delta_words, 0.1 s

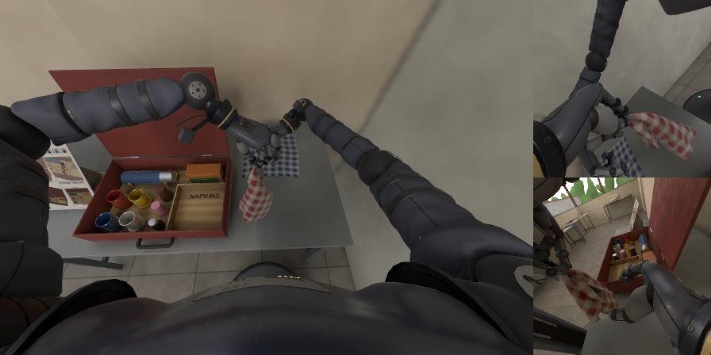R -13 489 372, -18 56 -81, -98 0 21, 60, tips 15 9 125, 24 84 125, 6 84 126, -10 40 66, -21 39 59. L -18 394 291, 16 99 -6, -94 17 30, 0, tips 15 -36 125, 25 -48 125, 6 -49 125, -10 -43 56, -22 -42 51. Base. Head -3 58. Camera 727, 0 85 53, 100 0 0

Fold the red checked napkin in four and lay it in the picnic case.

R left 9 down 6 near 23 tipnear 1 ccw 3 close 1t500500500i500500499m500500500r500500500l500500499 L right 0t505461481i494515492m499516490r500500500l500500500 B500500500 E500499
